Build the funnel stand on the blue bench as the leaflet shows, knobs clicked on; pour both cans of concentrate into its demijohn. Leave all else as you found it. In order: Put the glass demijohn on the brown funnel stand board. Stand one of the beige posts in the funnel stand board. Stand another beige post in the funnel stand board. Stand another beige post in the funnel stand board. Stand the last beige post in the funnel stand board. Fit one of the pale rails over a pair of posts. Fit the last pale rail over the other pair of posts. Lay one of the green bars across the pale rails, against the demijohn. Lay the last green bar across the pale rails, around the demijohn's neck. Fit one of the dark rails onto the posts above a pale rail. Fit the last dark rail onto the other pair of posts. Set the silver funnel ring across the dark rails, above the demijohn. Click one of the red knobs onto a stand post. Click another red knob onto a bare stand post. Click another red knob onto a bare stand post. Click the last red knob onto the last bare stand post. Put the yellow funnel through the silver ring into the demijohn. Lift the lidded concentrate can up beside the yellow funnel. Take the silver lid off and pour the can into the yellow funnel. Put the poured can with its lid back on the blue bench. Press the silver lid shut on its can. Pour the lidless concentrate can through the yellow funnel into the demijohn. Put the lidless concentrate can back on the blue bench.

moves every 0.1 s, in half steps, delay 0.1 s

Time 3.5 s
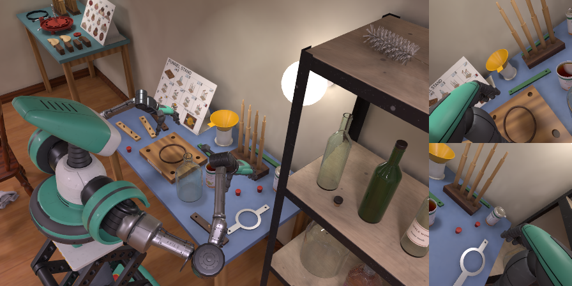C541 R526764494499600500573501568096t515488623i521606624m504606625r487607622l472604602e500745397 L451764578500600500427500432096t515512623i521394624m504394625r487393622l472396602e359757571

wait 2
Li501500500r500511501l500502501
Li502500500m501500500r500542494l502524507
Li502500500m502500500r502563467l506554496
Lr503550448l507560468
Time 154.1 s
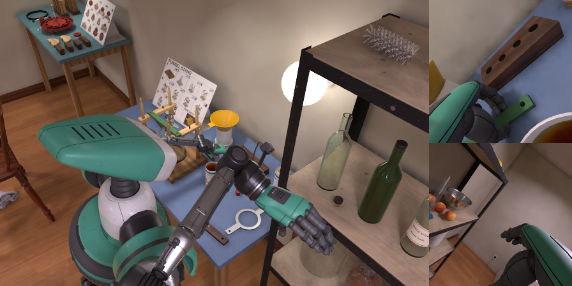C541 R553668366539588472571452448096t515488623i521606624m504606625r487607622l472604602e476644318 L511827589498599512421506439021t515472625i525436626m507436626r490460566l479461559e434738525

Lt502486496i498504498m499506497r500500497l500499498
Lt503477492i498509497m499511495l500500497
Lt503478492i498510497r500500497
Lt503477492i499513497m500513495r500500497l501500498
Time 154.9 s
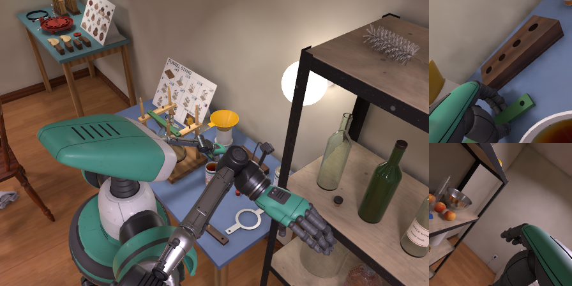C541 R554668367539588472571452448096t515488623i521606624m504606625r487607622l472604602e476644318 L511826589498599512421506439018t515470624i524437625m507436625r490460559l479460554e432737526

L504428499501496504500i498511496r500499497l500500498
L508408494503492506500
L511394491502490507500
L513386490503490508500r499499499l500499499e481454523
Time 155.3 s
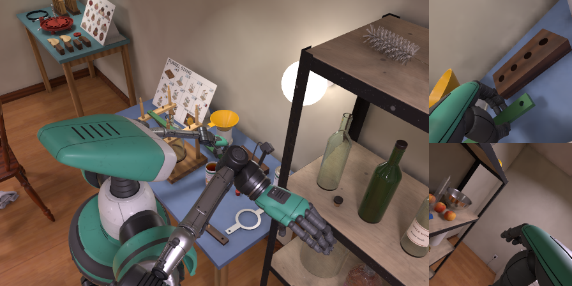C541 R553668367539588472570452448096t515488623i521606624m504606625r487607622l472604602e476644318 L512809587494599513423504436018t515470624i524437625m507436625r490459557l479460552e426730530

L514382491503490508500e486452520
L511384491502492507500
L510384490499492507500r500498499l500499500
L505384491500492506500
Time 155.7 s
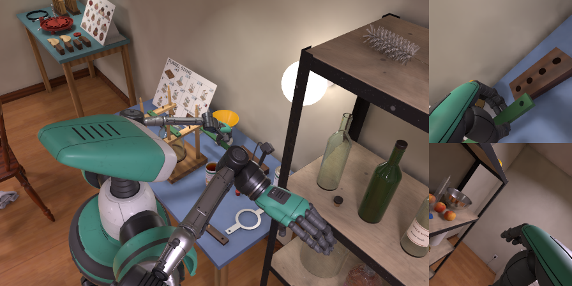C541 R553668367539588472570452448096t515488623i521606624m504606625r487607622l472604602e476644318 L514783585488598514428501431018t515470624i524437625m507436625r490457556l478459551e423722533

L504382493500494506500
L499382496500496506500
L494382497501496504500
L486384500501496504500
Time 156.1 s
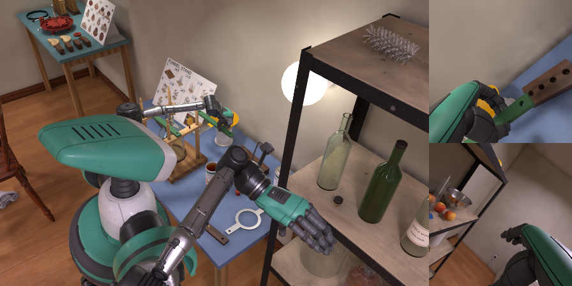C541 R554668366539588472570452448096t515488623i521606624m504606625r487607622l472604602e476644318 L513759584485598515430500428018t515470624i524437625m507436625r490457556l478458551e422716535

L479386502
L470388505
L459392508500500500500e476460505
L445400511
